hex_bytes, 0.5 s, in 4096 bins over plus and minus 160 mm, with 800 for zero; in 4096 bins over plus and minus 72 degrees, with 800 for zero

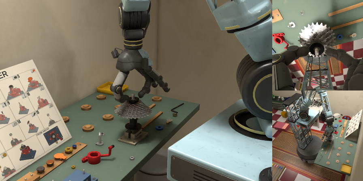R -9 469 1134, 1 100 0, 76 0 65, 42, tips 0 -34 158, 30 124 157, 0 32 160, -30 124 157. Camera 618, 0 36 93, 100 0 0

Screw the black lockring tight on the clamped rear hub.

80D8007F6801803363B8A800800800800800800800800800800800800
